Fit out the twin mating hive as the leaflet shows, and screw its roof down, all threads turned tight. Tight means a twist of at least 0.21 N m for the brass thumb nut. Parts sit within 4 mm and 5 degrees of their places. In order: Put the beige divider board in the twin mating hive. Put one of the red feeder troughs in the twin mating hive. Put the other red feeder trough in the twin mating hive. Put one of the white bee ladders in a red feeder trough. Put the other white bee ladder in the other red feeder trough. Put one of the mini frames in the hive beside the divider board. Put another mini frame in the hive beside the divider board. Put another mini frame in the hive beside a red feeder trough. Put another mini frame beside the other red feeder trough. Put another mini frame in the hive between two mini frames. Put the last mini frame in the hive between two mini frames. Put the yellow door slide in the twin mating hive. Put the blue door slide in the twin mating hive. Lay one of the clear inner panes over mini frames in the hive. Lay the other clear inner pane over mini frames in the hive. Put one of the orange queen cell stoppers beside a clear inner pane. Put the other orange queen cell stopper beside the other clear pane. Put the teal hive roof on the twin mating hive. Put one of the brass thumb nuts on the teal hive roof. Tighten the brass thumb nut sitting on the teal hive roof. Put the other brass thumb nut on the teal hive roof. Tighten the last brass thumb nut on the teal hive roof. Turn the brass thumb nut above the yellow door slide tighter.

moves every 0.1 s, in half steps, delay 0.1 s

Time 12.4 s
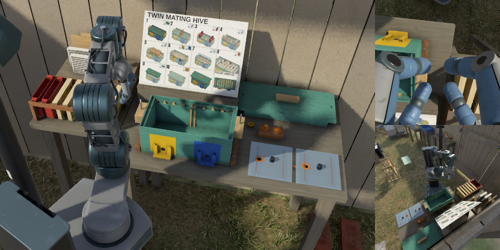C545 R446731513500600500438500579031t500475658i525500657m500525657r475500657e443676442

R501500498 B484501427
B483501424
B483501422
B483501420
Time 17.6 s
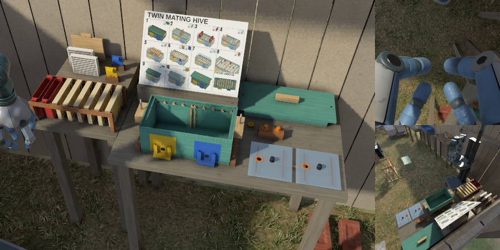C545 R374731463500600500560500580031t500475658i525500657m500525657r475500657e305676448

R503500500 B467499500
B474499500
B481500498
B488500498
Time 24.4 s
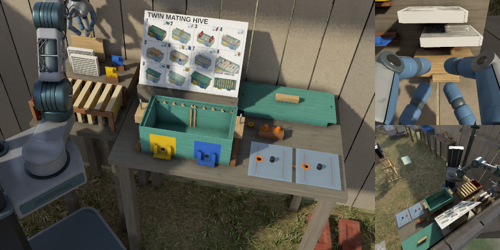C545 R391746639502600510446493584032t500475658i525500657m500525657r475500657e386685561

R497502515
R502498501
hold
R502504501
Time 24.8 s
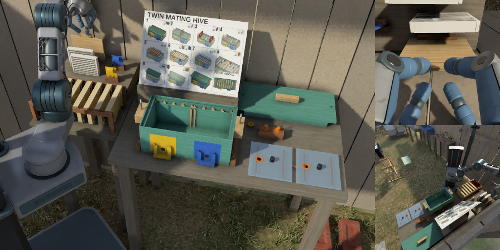C545 R390747645503599512445491583032t500475658i525500657m500525657r475500657e385689565

R503522502
R504542505500498500500
R502546507
R501536506
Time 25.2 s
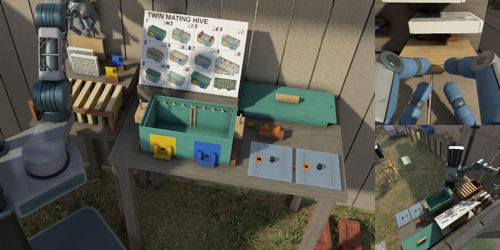C545 R390751645503599512445492583032t500475658i525500657m500525657r475500657e386689566

R500520503
hold
hold
hold
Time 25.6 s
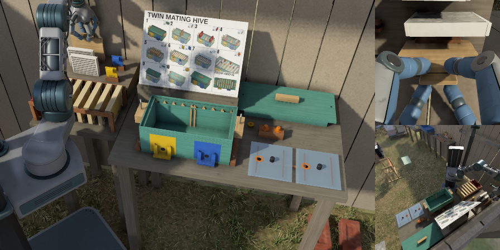C545 R391757646503599512444491583032t500475658i525500657m500525657r475500657e386689566

R500498497492500501500t500506500i495500500m500495500r505500500
R498498496485500504500
R500502497488500503500t500506500i495500500m500495500r505500500
Rt500505500i495500500m500495500r505500500
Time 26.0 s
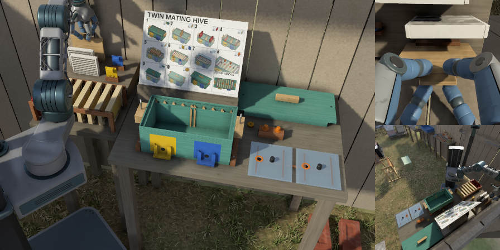C545 R390756646501600507444495583024t500479658i522500657m500522657r478500657e387692569

R501498498i495500500m500495500r505500500
Rt500505498i493500497m500493497r507500497
Rt500510495i487500493m500487493r513500493
R500498500i487500493m500487493r514500493
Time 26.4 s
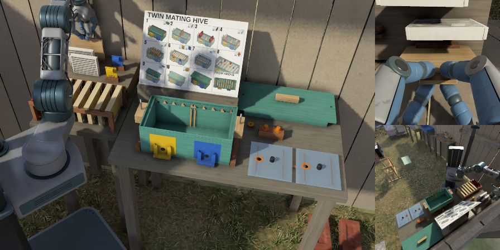C545 R390756646501600504445497583015t500483658i517500657m500518657r482500658e387693570

R500484500t500508496i490500495m500490495r511500495
R500470500t500507496r510500495
R501464498
R501466498e471508509
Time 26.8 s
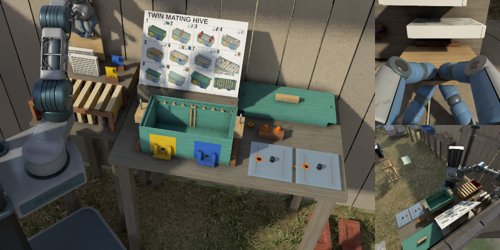C545 R390753646501600505445497583012t500485657i515500656m500516656r484500657e387693571

R500480500t500508496i490500495m500489494r511500494e468508509
Ri489500494m500488494r513500493
Rt500509495i488500494m500487493
hold
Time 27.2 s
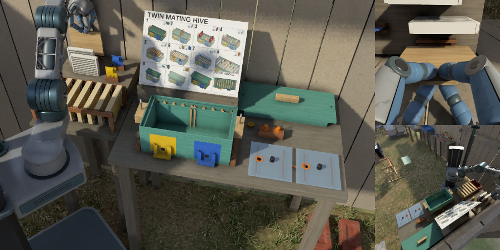C545 R390749646501600504444497583012t500485657i515500656m500516656r484500656e383695572

hold
R498500499t500509495i487500493m500486493r514500492
R500484493504500498500t500510495m500486492r515500492
R499458482512502497500i486500493m500485492
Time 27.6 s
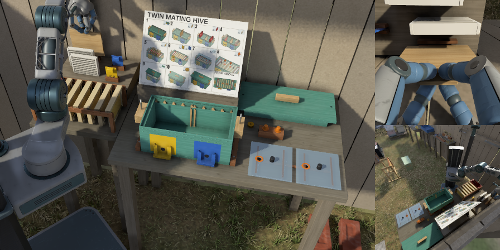C545 R390749646501600504444497583011t500485656i515500656m500516656r484500656e383695572

R494434471521502495500
R495422466524500495500
R502428460520504497500
R508444452510512500500
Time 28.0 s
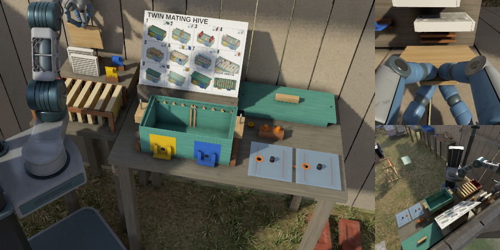C545 R390737641504598517445488582011t500485656i515500656m500516656r484500656e381684559

R521462438499520504500
R529474427488528509500
R533482425484530508500
R528488434485526507500e484494481
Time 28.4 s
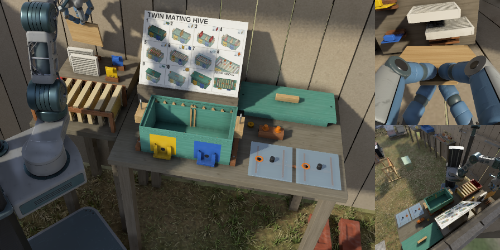C545 R393728628504598519457485589011t500485656i515500656m500516656r484500656e382678546

R523492442485522507500e469498488
R529492437484526505500e473500485
R541492424481530506500e493498480
R559492417482532504500e508494472
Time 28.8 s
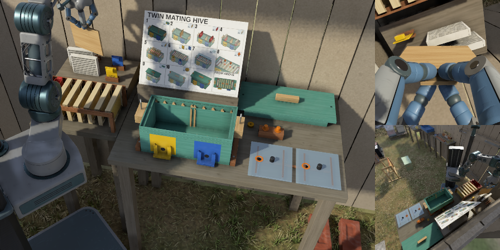C545 R399725615501600508475493597011t500485656i515500656m500516656r484500656e378677542

R574498420490534503500e513492465
R583502427497532500500
R590504432500530500500
R595506435498528499500
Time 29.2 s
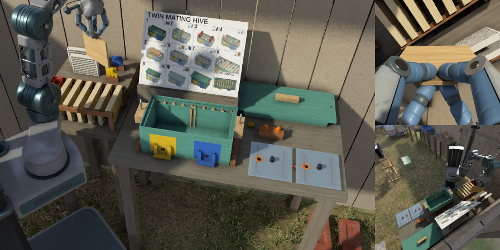C545 R413724597500600501499499600011t500485656i515500656m500516656r484500656e380675535

R595508435498528499500
R592508436500528500500
R592508436500530500500i487499493m500486493r515499492
R593508437500530500500
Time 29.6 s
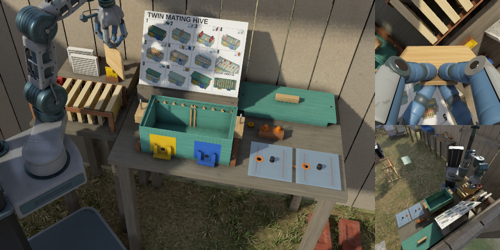C545 R433726583500600501520499598011t500485656i515500656m500516656r484500656e385674530

R595508435500528500500i487499493r515499492
R595506435500528500500i487499493r515499492
R595508435500528500500i487499493r515499492
R592510436500528500500i487499493r515499492
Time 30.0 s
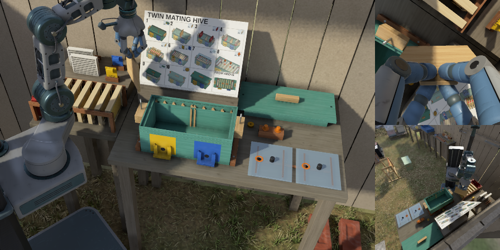C545 R453727569500600500541500591011t500485656i515500656m500516656r484500656e394674529

R592510436500528500500i487499493r515499492
R593508434500528500500i487499493r515499492
R595510435500528500500i487498493r515498492
R592510436498530499500i487498493r515498492
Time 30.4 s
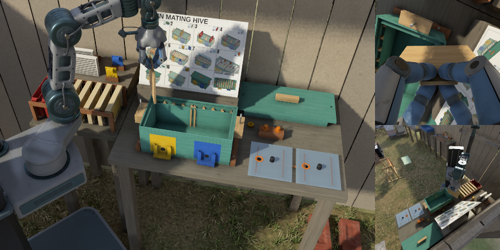C545 R472729555499600500559500581011t500485656i515500656m500516656r484500656e407675528

R592510436500530497500i487498493r515498492e572516490
R592512436500528497500i487498493r515498492
R589518439500526500500i487498493r515498492
R579522446500524500500i487498493r515498492
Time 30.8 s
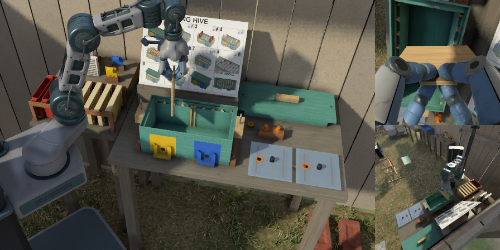C545 R492731542500600500575500566011t500485656i515500656m500516656r484500656e423679526

R562524456501520498500i487498493r515498492
R536516474500512497500i487498493r515498492
R515506489t500509496i487498493r515498492
Ri487498493r515498492
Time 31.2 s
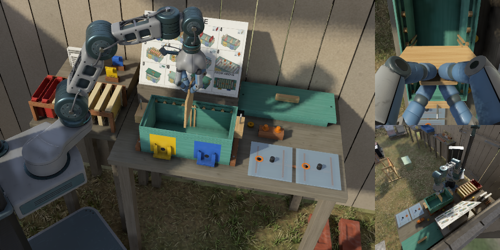C545 R505736532500600500584500555011t500485656i515500656m500516656r484500656e435682522

Ri487498493r515498492
Ri488498493r514498492
Ri488498493m500487493r514498492
R500500500t500508496i489498494m500488494r513498493
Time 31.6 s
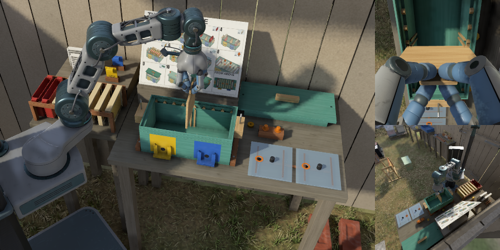C545 R506736532500600500584500555011t500485657i515500656m500516656r484500656e435682522

R502506507497500500500i489498495r513498493
R501512508494500501500i489498495r513498493e524518491
R498516506492500501500i489498494r513498493e525524493
R496520502492500501500i489498494r513498493
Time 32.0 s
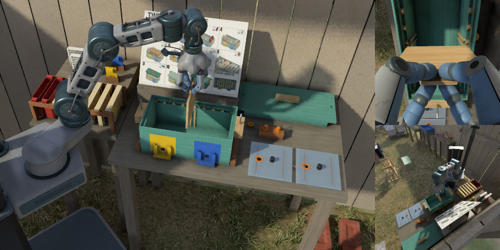C545 R506737533500600498584501555011t500485657i515500656m500516656r484500656e437684521

R498518503i489498494r513498493
R500512503i489498494r513498493
R500506503i489498494r513498493
R501502506i489498494r513498493
